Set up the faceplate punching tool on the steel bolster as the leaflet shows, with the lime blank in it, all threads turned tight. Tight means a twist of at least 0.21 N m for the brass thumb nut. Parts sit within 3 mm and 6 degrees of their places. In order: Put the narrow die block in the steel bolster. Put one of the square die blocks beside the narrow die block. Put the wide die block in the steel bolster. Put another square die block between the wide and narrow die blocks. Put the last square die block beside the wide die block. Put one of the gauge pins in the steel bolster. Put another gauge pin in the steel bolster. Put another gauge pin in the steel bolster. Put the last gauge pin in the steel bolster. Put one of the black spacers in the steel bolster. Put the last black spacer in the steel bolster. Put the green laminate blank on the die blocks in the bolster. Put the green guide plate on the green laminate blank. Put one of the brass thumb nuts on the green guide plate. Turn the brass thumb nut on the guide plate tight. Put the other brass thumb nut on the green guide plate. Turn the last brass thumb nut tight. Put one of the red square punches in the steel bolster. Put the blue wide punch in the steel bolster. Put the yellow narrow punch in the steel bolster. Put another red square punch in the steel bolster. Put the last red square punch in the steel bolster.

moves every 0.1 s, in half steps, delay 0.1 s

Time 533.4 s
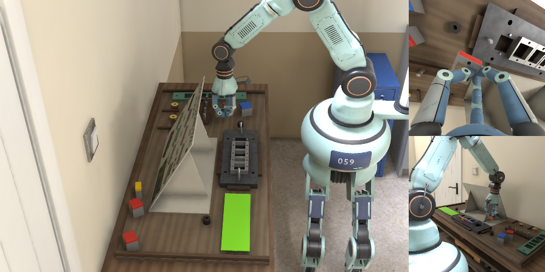C534 R508761676501600492468493406000t500489645i505503645m495503645e573643668

R512494490504566493500
R511496491505566494500
R510498493505566494500
R508498491505566494500
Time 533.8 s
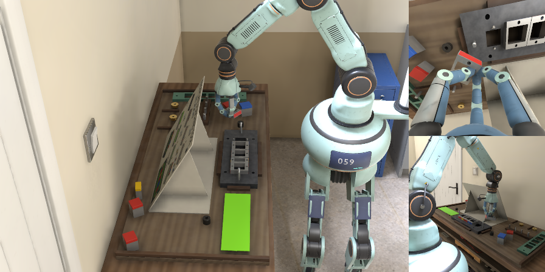C534 R511760674503600495426499432000t500489645i505503645m495503645e575642666

R508500491507566495500
R508500491507566495500
R508498491506564497500
R508498491506566497500
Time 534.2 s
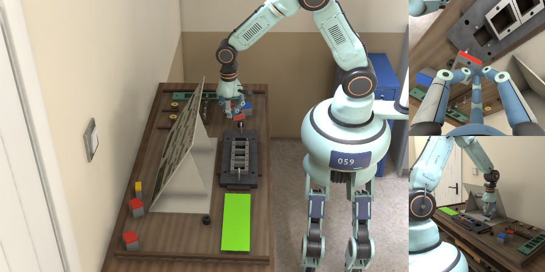C534 R513760673505600498403504476000t500489645i505503645m495503645e576642665

R508500491508566497500
R508500491508566497500
R508498491507566498500
R508498491507566498500
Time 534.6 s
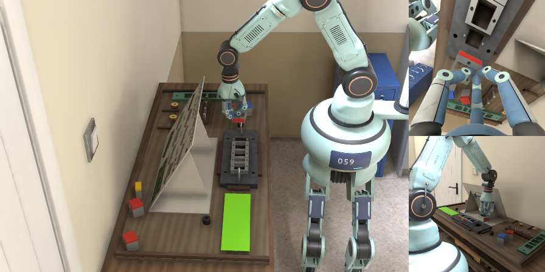C534 R515760671506600501403506525000t500489645i505503645m495503645e577642663

R508500491508566500500
R508500491508566500500
R508498491508566500500
R508498491508566500500
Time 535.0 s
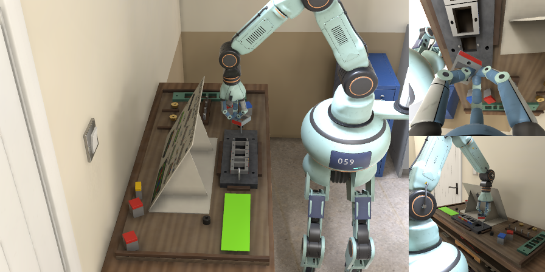C534 R516760669508600504423503564000t500489645i505503645m495503645e578641661

R508500491509566502500
R508502491509564502500
R509508490509566502500
R508516491509564502500
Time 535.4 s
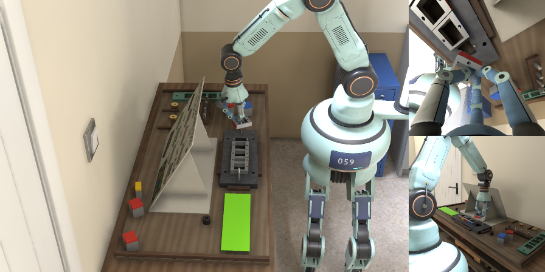C534 R518760667509599507469496595000t500489645i505503645m495503645e579641660

R507528493509554502500
R505540494507542501500
R503538497504524501500
R500530500501508501500
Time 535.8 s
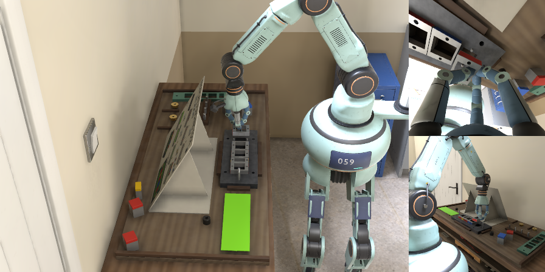C534 R520767666511599509505490599000t500489645i505503645m495503645e575643658

R500516500
hold
hold
R502506504490502499500
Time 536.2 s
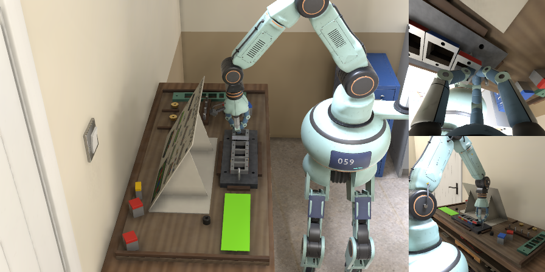C534 R520770666510599510507490599000t500489645i505503645m495503645e573645658

R502512507481502497500
R500518506
R500520503496500499500
R500520500
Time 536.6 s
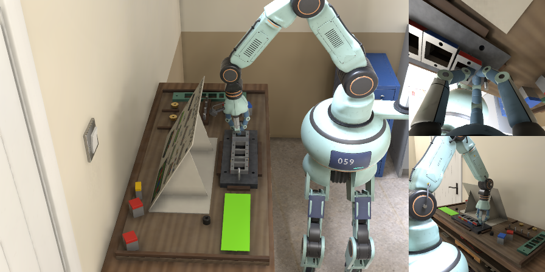C534 R520773666512599501508498600000t500489645i505503645m495503645e570646660

R500516500
R500510500
hold
hold
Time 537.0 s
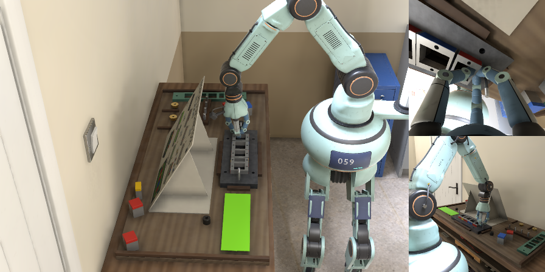C534 R520776666512599501508498600000t500489645i505503645m495503645e568648660

R500502500t500515492i481489486m519489486
Rt500499500i499500500m501500500
Rt500498500i502501500m498501500
Rt500497500i503502500m497502500
Ri502501499m498501499
hold
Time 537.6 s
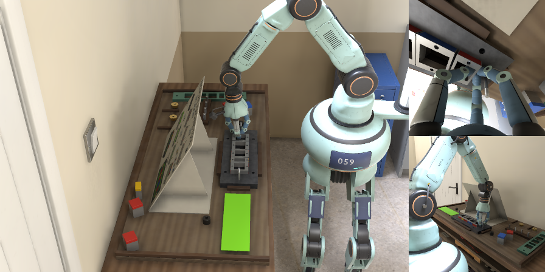C534 R520776666512599501508498600004t500486646i507504646m493504646e568648660

hold
Rt500501500
Rt500503499
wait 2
R500480500t500503500
R500456500
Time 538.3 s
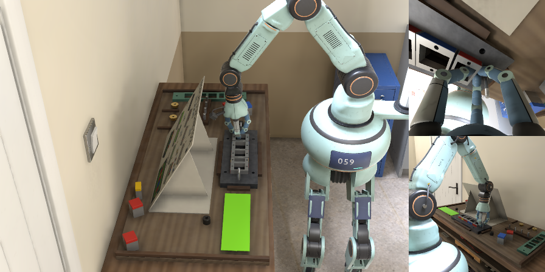C534 R520776666512599501508498600006t500486645i508505645m491505645e568648660

R500430503500498500500
R498416511500492500500t500497500i506503500m494503500
R485428540496474502500t500495501i506504501m494504501
R470452571494454503500t500495501i506503501m494503501
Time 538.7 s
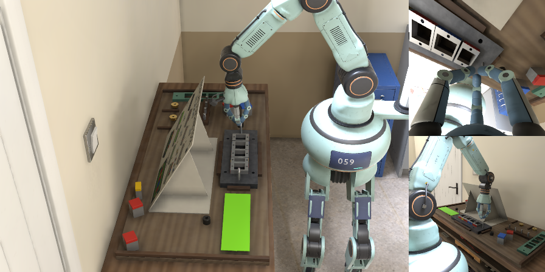C534 R520763667512599501505498600006t500488645i509505645m491505645e576642661

R464486589494442503500t500497501m497502501
R460508596496436504500t500498501i502501501
R456520595495436506500
R453522595496436507500
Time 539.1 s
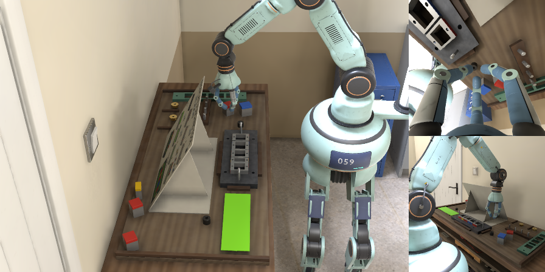C534 R511758688508600500460503591018t500483647i515508646m485509646e574643669

R450520593497438506500
R447520590499440507500
R446520586499442507500
R448518580500446506500
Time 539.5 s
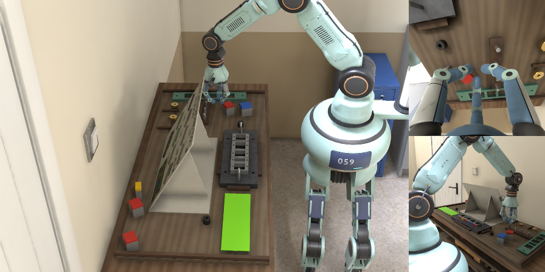C534 R501762705504600500427503568019t500482647i515509647m485509646e565649680

R453518568502454504500
R464518554502464504500
R477520533500476503500
R488520519500486503500
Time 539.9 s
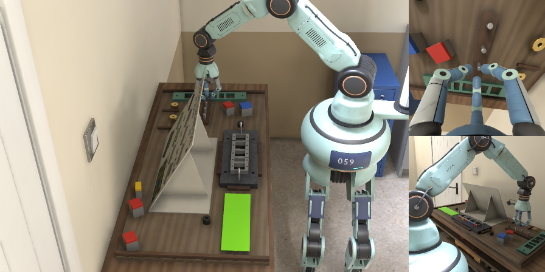C534 R491767722501600500407501537019t500482647i515509647m485509646e557658689

R495514506
R499504501
hold
hold
R500512497
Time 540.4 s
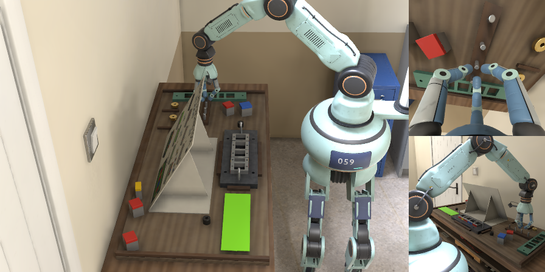C534 R490769723500600500406500533019t500482647i515509647m485509646e556660691

R498522496
R500524497
R501522499
R500514500
